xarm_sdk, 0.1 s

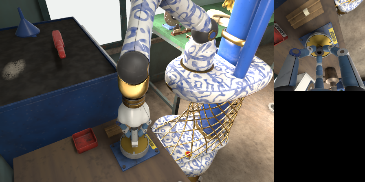R 504 296 874, 0 -1 -100, -65 76 0, 22, tips 0 -19 146, 17 9 146, -17 10 146. Camera 634 645 1366, -29 -71 -64, -93 37 0
arm.set_servo_cartesian([503.6, 295.7, 874.3, -179.8, -0.2, -139.3])
arm.set_gripper_position(134)
arm.move_thumb(0.0, -18.7, 146.5)
arm.move_index(16.6, 9.2, 146.2)
arm.move_middle(-17.1, 9.9, 146.2)

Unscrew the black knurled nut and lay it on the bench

arm.set_servo_cartesian([503.5, 296.0, 874.5, -180.0, -0.3, -111.3])
arm.set_gripper_position(46)
arm.move_thumb(0.0, -9.9, 142.5)
arm.move_index(7.2, 3.8, 141.7)
arm.move_middle(-6.7, 3.9, 141.2)
